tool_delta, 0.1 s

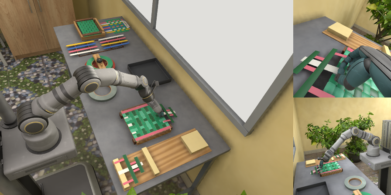R 141 914 733, 34 92 20, 44 3 -90, 0, tips 15 34 89, 16 43 90, 5 37 60. Base. Camera 945, 5 73 68, 100 -7 0

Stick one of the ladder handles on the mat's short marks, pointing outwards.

R498500506500500500501t500499501i500503501m500500502 B500500500
